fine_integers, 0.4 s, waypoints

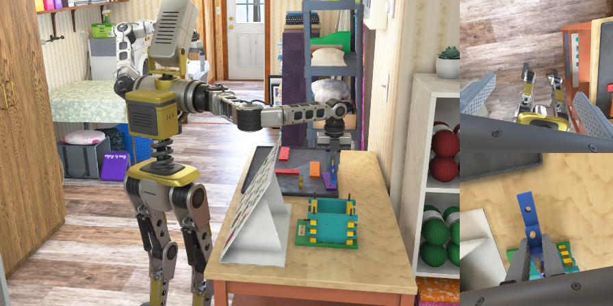R 71 -667 166, 0 1 -100, 42 -91 -1, 17. L 381 133 403, 0 0 -100, 0 -100 0, 110. Base. Camera -1462 -1214 797, 80 50 -34, 52 -85 -3
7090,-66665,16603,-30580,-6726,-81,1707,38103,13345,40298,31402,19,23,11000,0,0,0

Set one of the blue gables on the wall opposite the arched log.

-3083,-75475,16589,-30823,-5975,25,0,38095,13338,40300,31409,17,25,11000,-10,-4,-4
